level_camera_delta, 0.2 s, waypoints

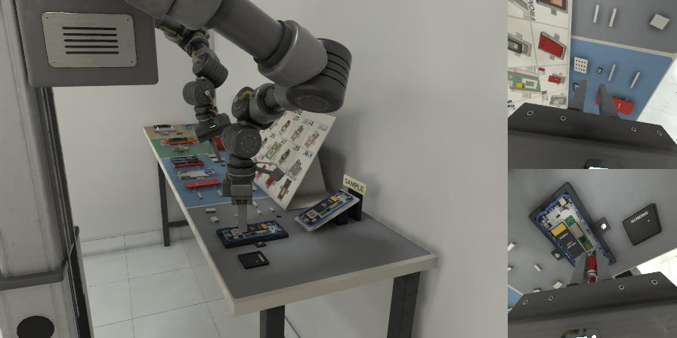R -28 390 829, 0 100 0, 2 0 -100, 15. L -95 297 1141, 32 94 15, -90 35 -26, 22. Base. Camera 430, 0 29 96, 100 0 0

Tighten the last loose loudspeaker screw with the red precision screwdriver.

R499501500500566499486 L500500500 B500500500
